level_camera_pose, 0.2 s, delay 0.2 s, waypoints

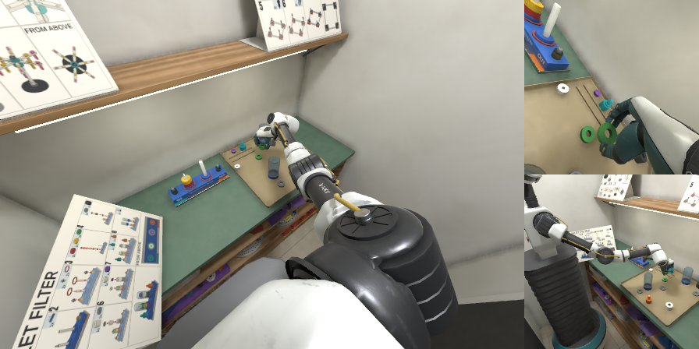R 1 615 713, -7 98 19, -86 -16 49, 34, tips 15 21 125, 24 70 126, 6 69 125, -10 41 59, -22 40 54. Base. Head -38 50. Camera 720, 0 77 64, 100 0 0
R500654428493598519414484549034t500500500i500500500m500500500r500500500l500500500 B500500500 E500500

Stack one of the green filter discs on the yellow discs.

R485646407488594532415473546019t500507499i499495499m500497499l501500500 E501500
